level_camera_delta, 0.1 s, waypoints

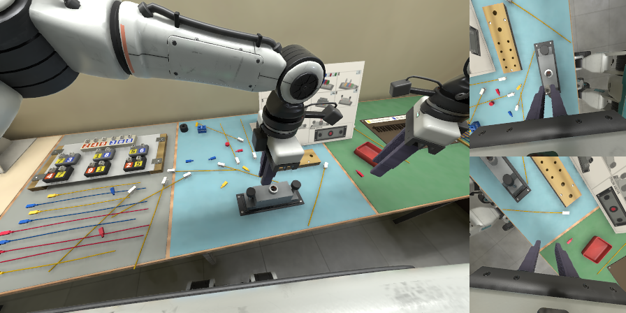R 389 338 254, 0 100 0, 59 0 81, 38. L 80 352 226, -1 100 0, 15 0 -99, 15. Base. Head -6 50. Camera 484, 0 76 65, 100 0 0

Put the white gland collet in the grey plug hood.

R500500500500500500500 L530515500501499499485 B500500500 E500500
